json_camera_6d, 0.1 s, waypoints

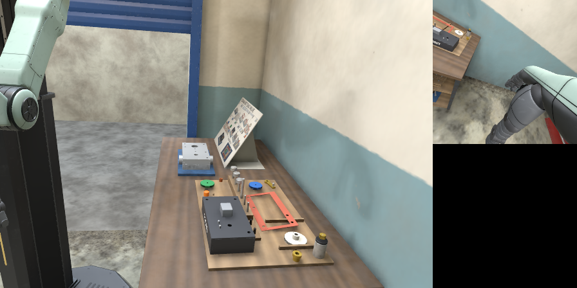R -365 93 405, -7 94 32, 97 14 -20, 115, tips 19 -13 148, 27 125 149, 5 126 150, -16 126 145. Base. Camera 1343, 7 -94 -32
{"arm": {"position": [-0.365, 0.093, 0.405], "rotation": [0.233, -0.301, 0.925, 0.970, 0.136, -0.200], "gripper": 0.115, "thumb": [0.019, -0.013, 0.148], "index": [0.027, 0.125, 0.149], "middle": [0.005, 0.126, 0.150], "ring": [-0.016, 0.126, 0.145]}, "base": [0.000, 0.000, 0.000]}

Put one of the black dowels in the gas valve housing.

{"arm": {"position": [-0.365, 0.093, 0.405], "rotation": [0.233, -0.301, 0.925, 0.970, 0.136, -0.200], "gripper": 0.113, "thumb": [0.019, -0.013, 0.148], "index": [0.025, 0.125, 0.149], "middle": [0.005, 0.108, 0.150], "ring": [-0.016, 0.116, 0.146]}, "base": [0.000, 0.000, 0.001]}
